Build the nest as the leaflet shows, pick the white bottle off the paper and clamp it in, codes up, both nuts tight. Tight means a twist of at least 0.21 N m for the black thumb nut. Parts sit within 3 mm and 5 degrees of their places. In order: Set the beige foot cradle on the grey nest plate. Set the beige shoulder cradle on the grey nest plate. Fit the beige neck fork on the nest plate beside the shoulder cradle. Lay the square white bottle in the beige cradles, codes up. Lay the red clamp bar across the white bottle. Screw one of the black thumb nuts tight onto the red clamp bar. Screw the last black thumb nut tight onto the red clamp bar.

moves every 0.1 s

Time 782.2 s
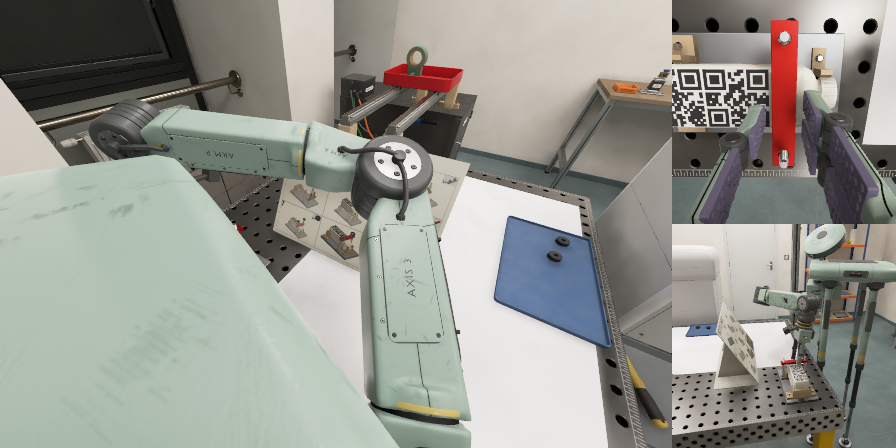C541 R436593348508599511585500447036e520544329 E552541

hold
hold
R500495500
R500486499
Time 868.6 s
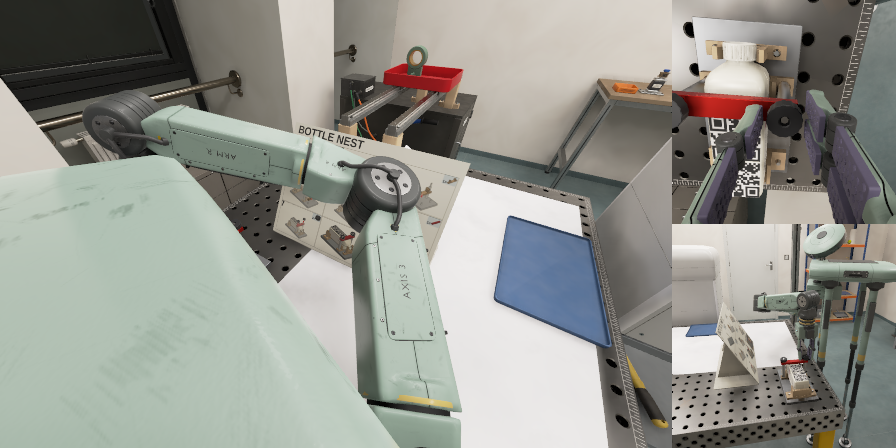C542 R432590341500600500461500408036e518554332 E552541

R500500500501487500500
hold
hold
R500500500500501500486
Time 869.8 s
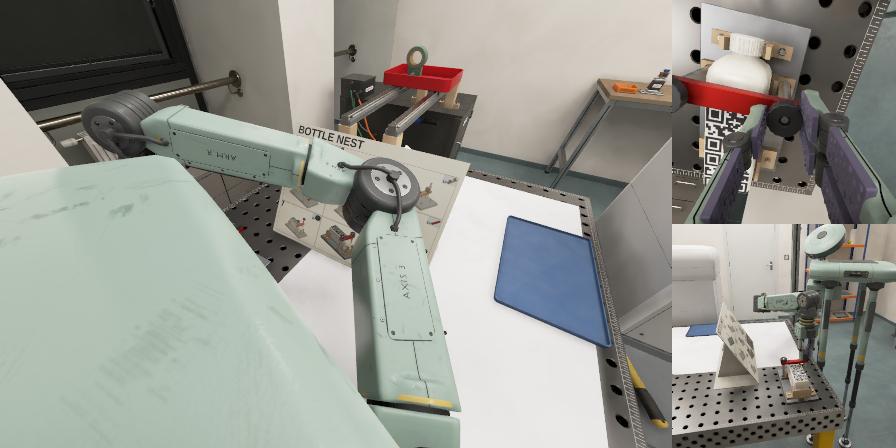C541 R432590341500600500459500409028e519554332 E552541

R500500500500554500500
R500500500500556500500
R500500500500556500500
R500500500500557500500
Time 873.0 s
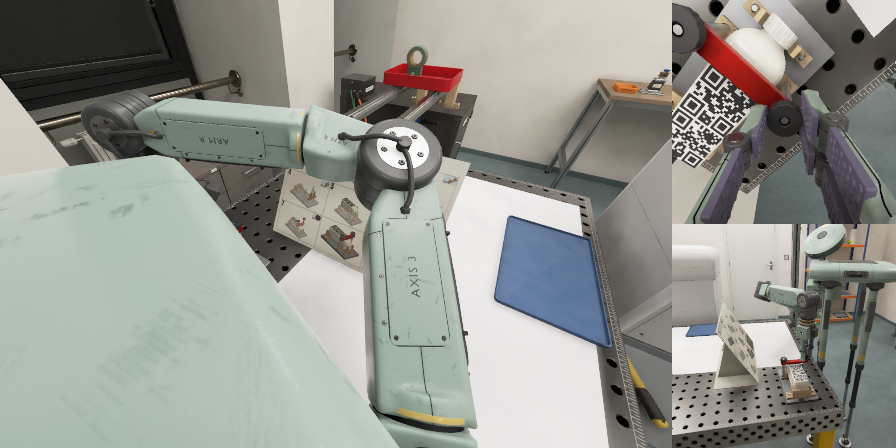C542 R432590341500600500520500402029e521538326 E552541

hold
hold
R500500500500496500500
R500500500500477500500
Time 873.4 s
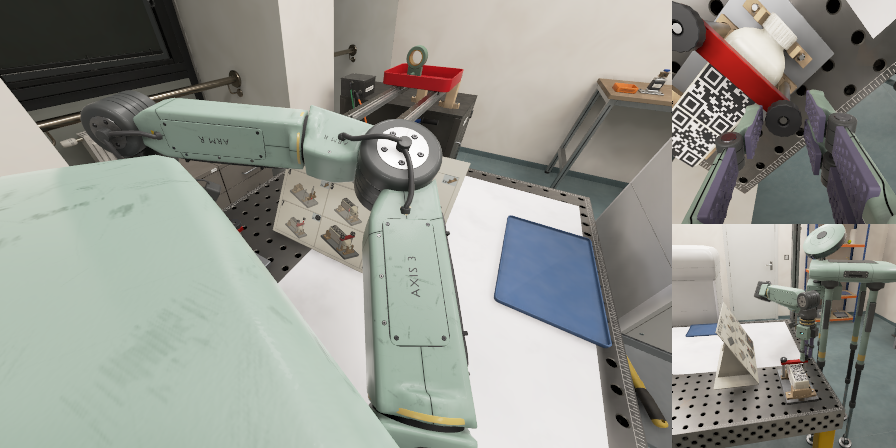C541 R432590341500600500523500403036e521539326 E552541

R500500500500457500500e500515507
R500500500500447500500
R500500500500445499500
R500500500500444499500
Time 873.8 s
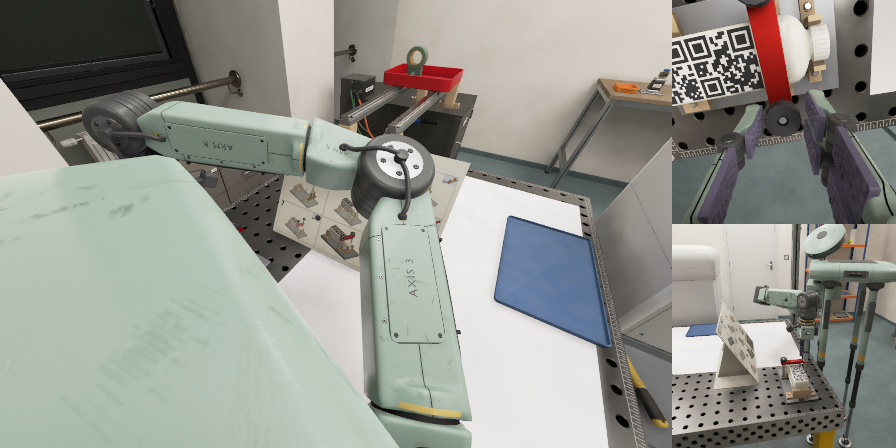C542 R432590341500600500580500440036e520545329 E552541

R500500500500443500500
R500501500500444500500e498517506
R500500500500443500500
R500500500500444500500
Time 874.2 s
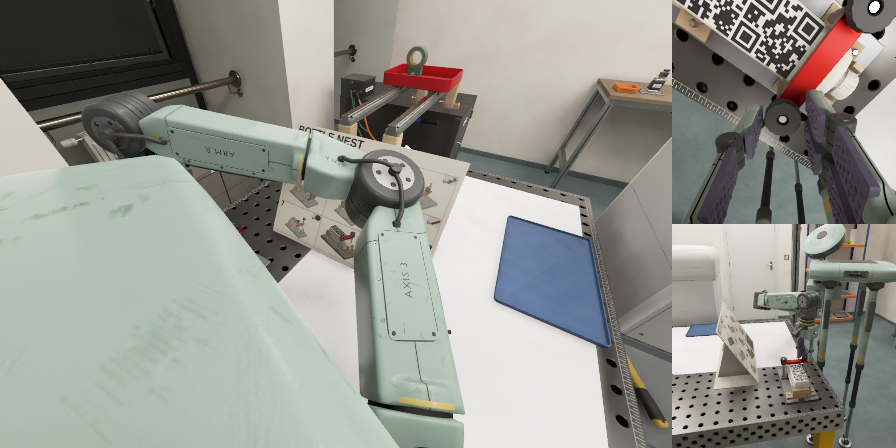C541 R432591341500600500600500507036e519551331 E552541

R500500500500444500500e500500500
R500501500500445500500
R500500500501443500500e500500500
R500500500500443500500e501496499
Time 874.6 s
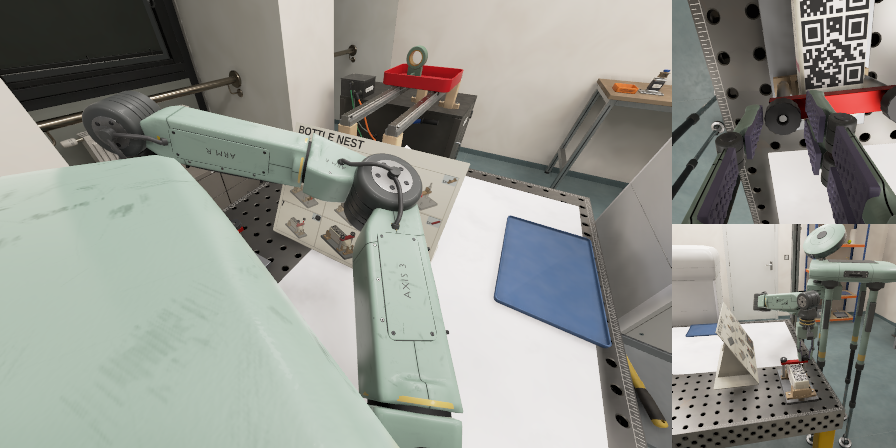C541 R432591341500600500554500584036e519552332 E552541

R500500500500445500500
R500500500500444500500e499503501
R500501500500445500500e501498499
R500499500500443500500
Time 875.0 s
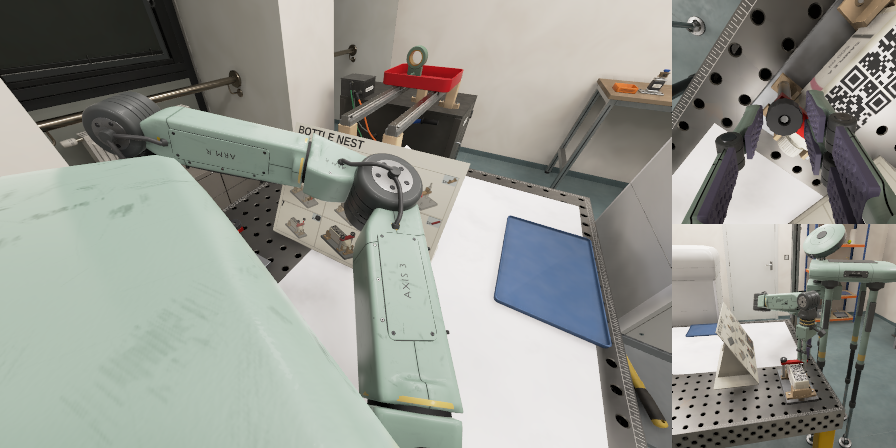C542 R432591341500600500476500597036e519551331 E552541

R500499500500444500500e500501500
R500500500500445500500e501497499
R500500500500444500500
R500500500500444500500
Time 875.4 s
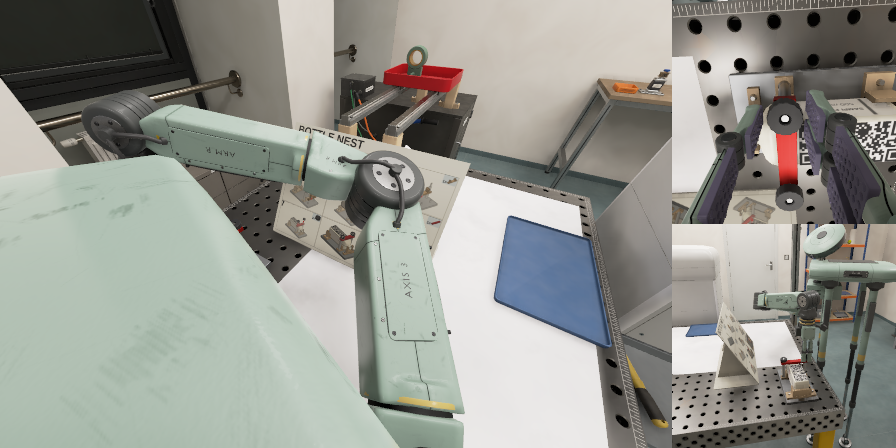C541 R432590341500600500413500549036e519551331 E552541

R500501500500445500500e500497499
R500500500500445500500
R500499500501444500500
R500500500500443500500e501497499
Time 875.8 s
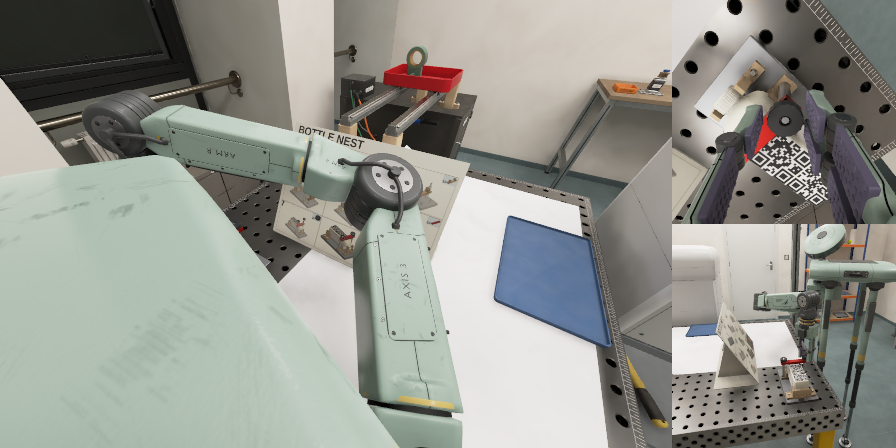C541 R432590341500600500405500470036e519553332 E552541

R500500500500448500500
R500499500500468500500
R500501500500488500500
hold
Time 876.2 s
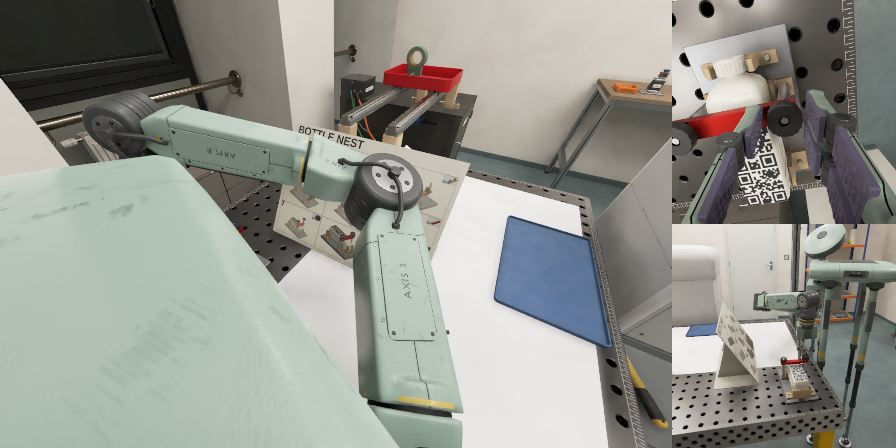C542 R432591341500600500431500428036e519552331 E552541

hold
R500500500500500500478
hold
hold
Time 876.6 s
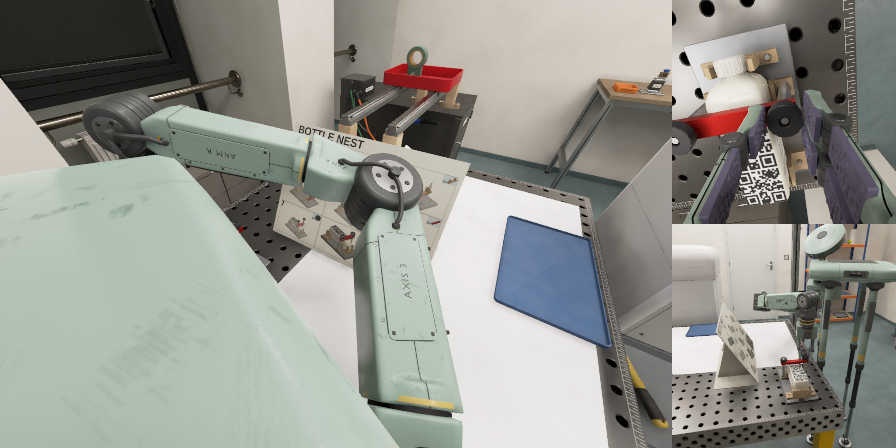C541 R432591341500600500431500428029e519552332 E552541

hold
hold
hold
R500500501500504500500
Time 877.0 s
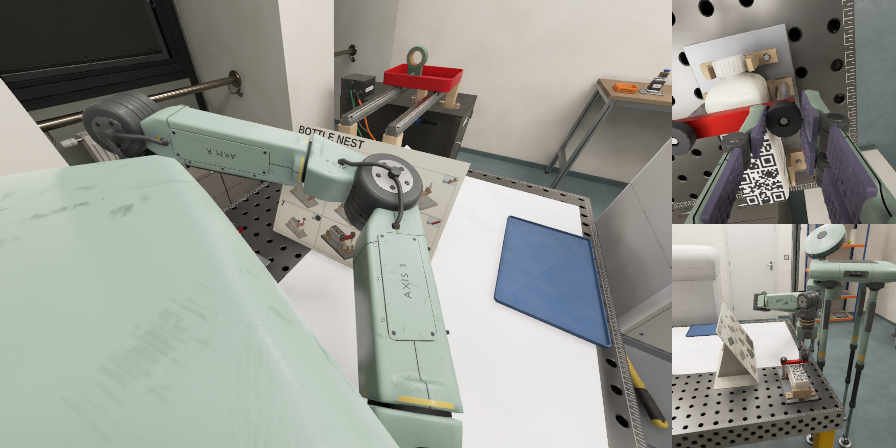C541 R432591341500600500431500428028e519552332 E552541

R500500501500522500500
R500500500500541500500
R500500501500551500500
R500500501500555500500
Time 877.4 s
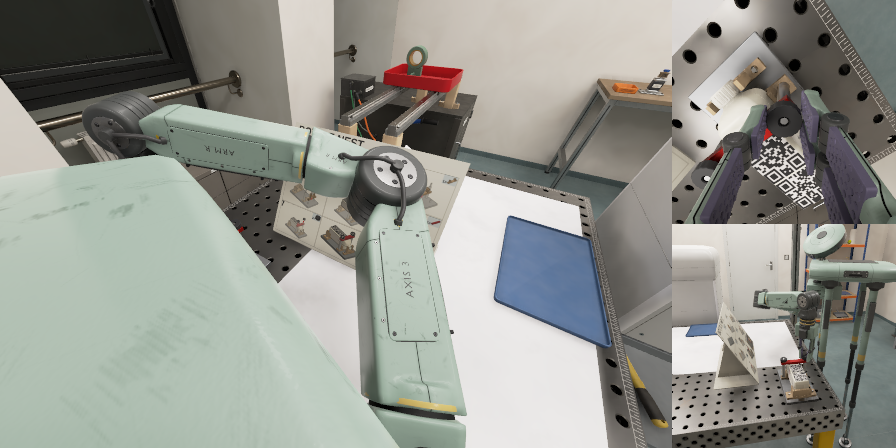C541 R432591341500600500402500478028e519549331 E552541

R501500501500553500500
R501500501500554500500e502482493
R501500501500555500500
R501500501500553500500e500495498
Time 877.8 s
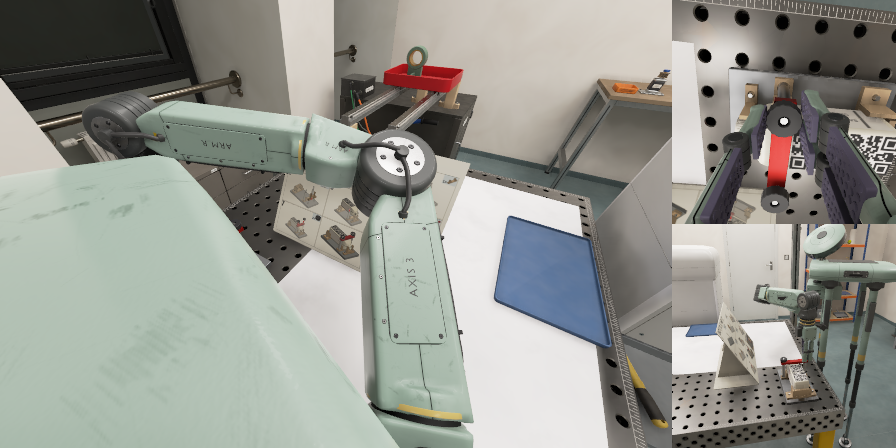C541 R432591341500600500415500553028e521542328 E552541

R501500501500554500500e500499500
R501500501500554500500e500502501
R501500501500555500500e499502501
R501500500500555500500
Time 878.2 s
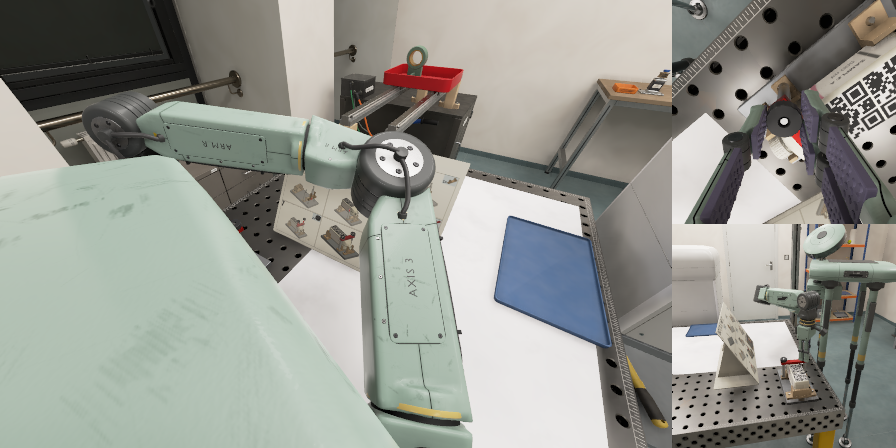C541 R432591341500600500478500598028e520543328 E552541

R502500500500553500500e500500500
R502499500500553499500
R502499500500554499500e499502501
R502499500500554500500e500503502
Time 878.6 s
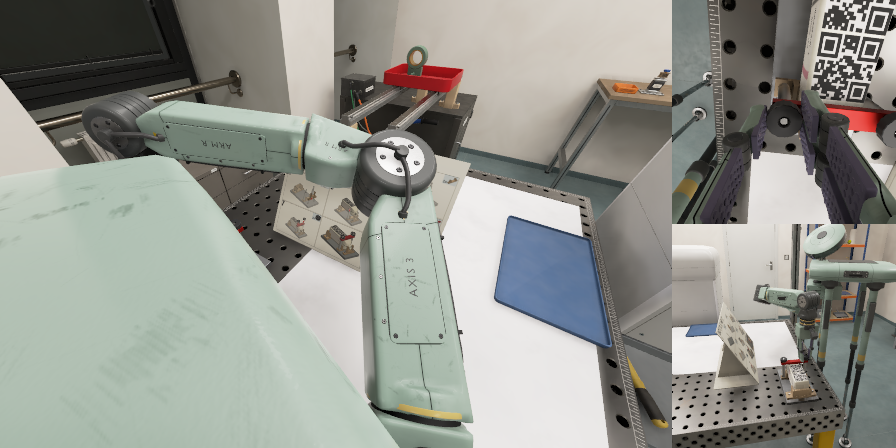C541 R432591341500600500552500585028e521542328 E552541

R502499500500554500500
R501499499500554500500e500500500
R501499499499555500500
R501499499499555500500e500497498
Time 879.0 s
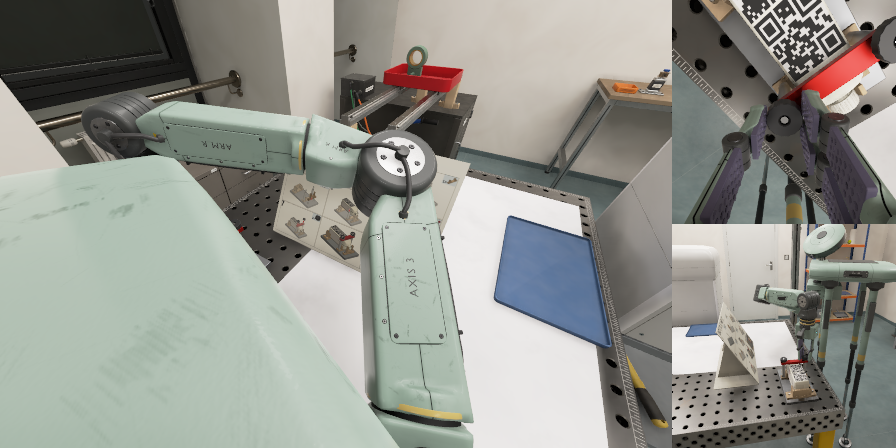C542 R431591341499600500597501524029e521542328 E552541

R501500500499555499500e498502501
R501500500499550499500
R501500499500534500500
R501500500500515500500
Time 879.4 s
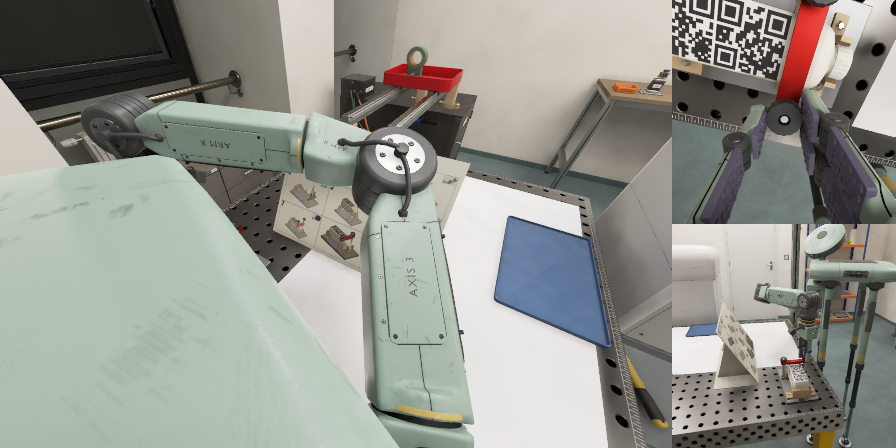C541 R432591341500600500595500468028e520541328 E552541

hold
hold
R501500500500501500532
hold
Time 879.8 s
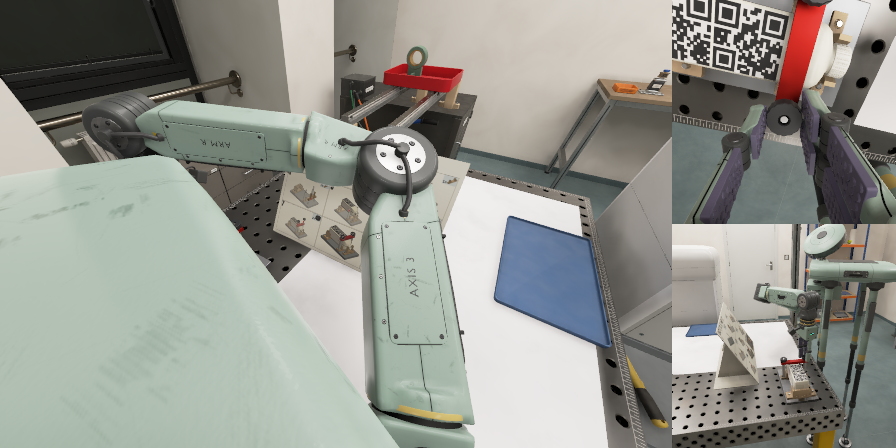C541 R432591341500600500594500467031e520541327 E552541

R501500500
hold
hold
hold
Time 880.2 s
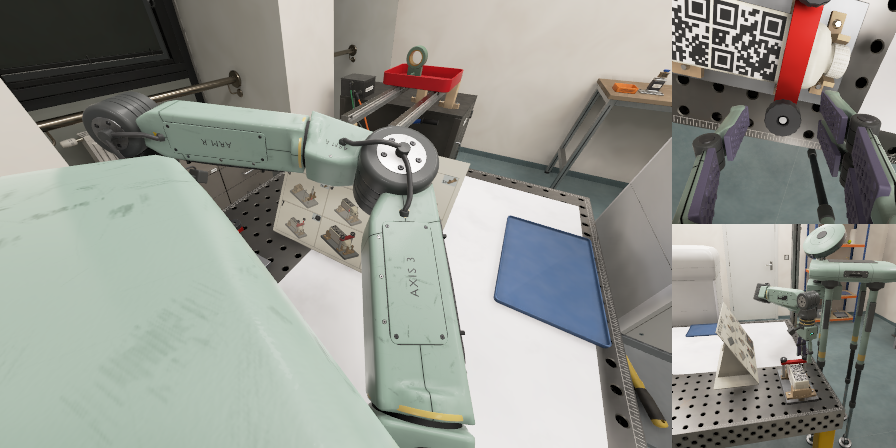C541 R432591341500600500594500467060e521541327 E552541

hold
hold
R500495500
R500487500
R500480500
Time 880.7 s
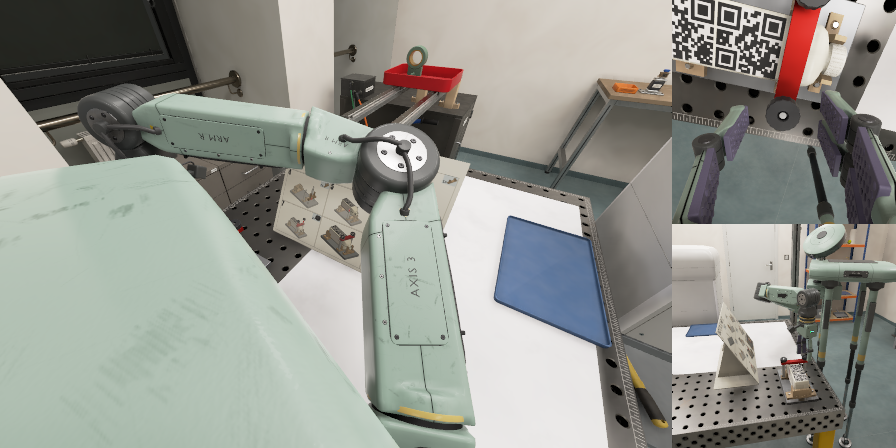C542 R432587341500600500594500467060e520540327 E552541

R501476499501499500500
R502477497503497501500e503497498
R505480494506495503500e510503501
R507483492509493505500e517503500
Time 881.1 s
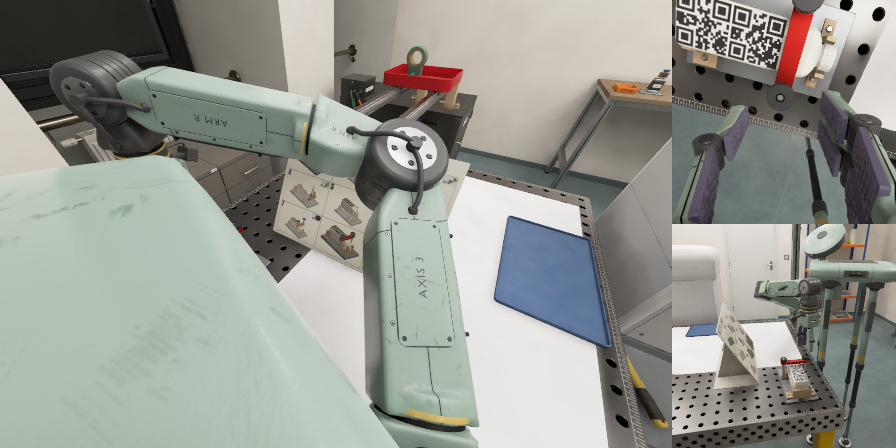C542 R433578339496600506596505472060e522538326 E552541

R509485491511491506500e523498497
R510486489511490506500e525501497
R510486489511490507500e523508500
R509486489512490507500e522511501
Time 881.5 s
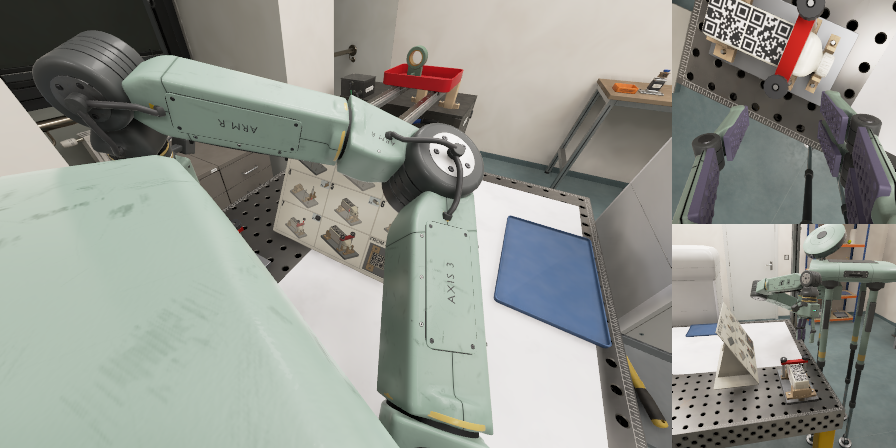C541 R437572335484596522598519488060e532539325 E552541

R510486489512490507500e522507498
R509486489511490506500
R509487490511490506500
R508489491510491505500
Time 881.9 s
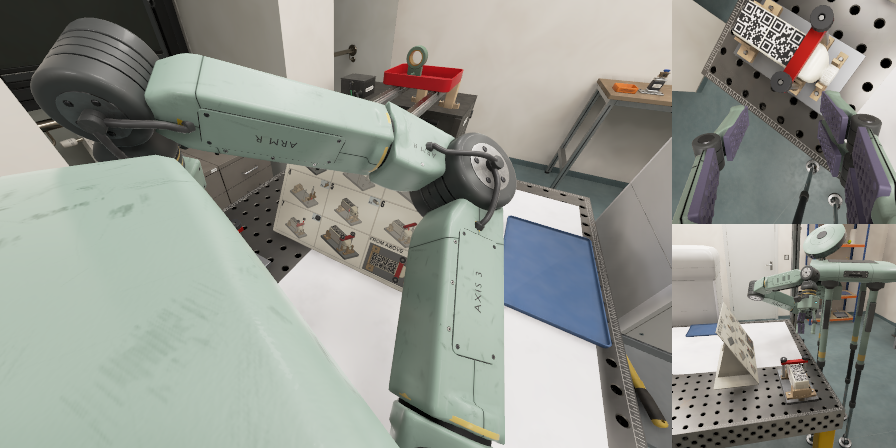C541 R441566330471589535596528506060e541541324 E552541

R506492493507494504500
R503494496504496502500
R502498498
hold
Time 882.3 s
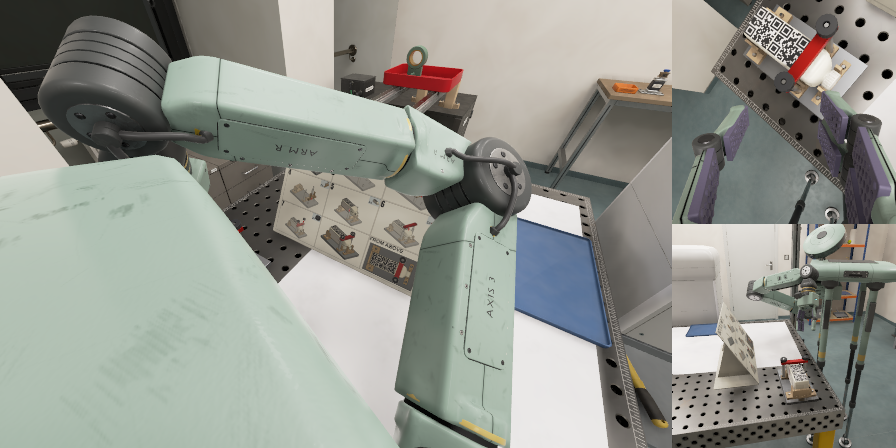C541 R443564329467587538594530513060e546542323 E552541

R500500500
hold
hold
hold
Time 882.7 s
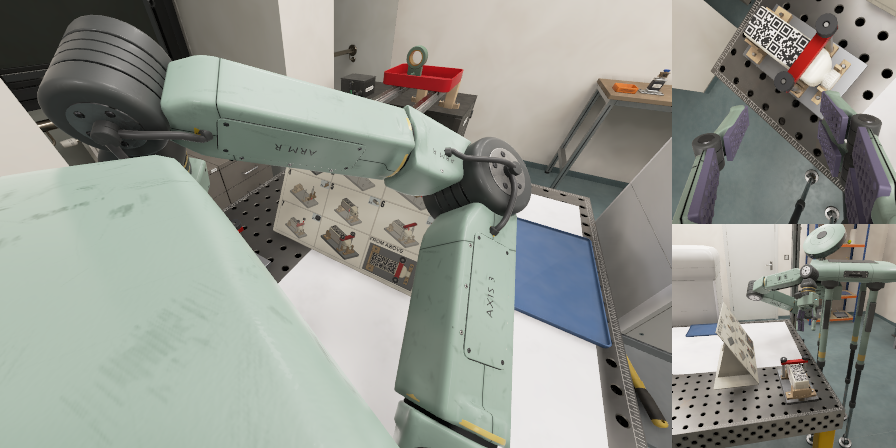C541 R443564329467587538595530512060e546542323 E552541

hold
hold
hold
hold
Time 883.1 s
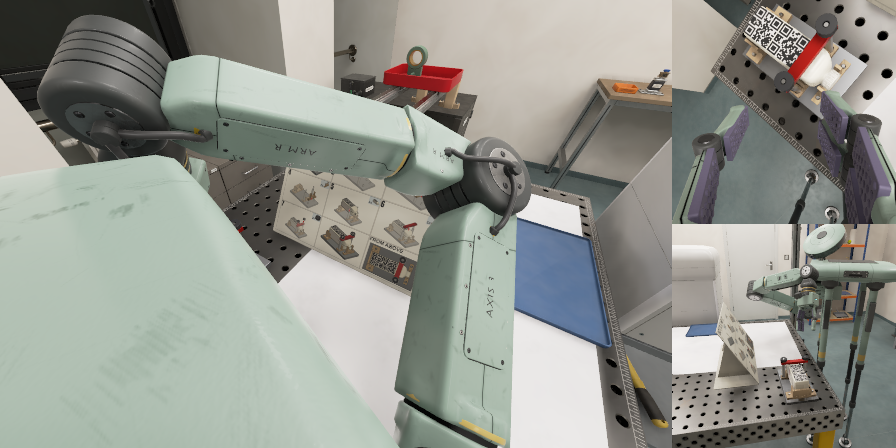C541 R443564329467587538595530512060e546542323 E552541

hold
hold
hold
hold
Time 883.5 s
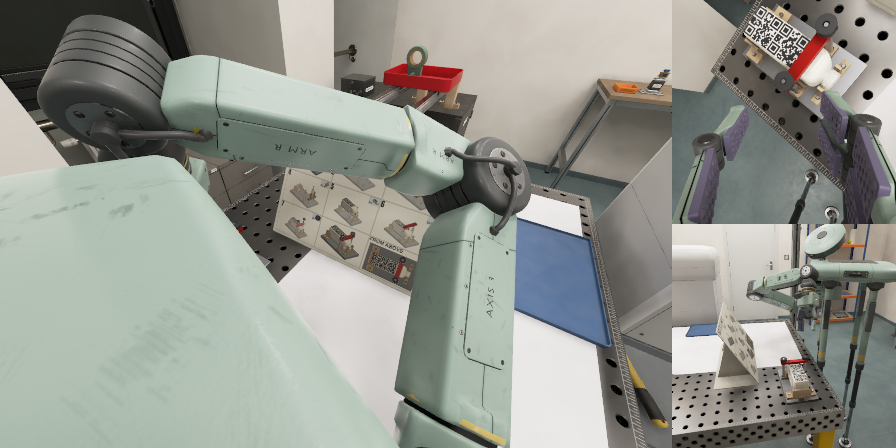C541 R443564329467587538595530512060e546542323 E552541

done
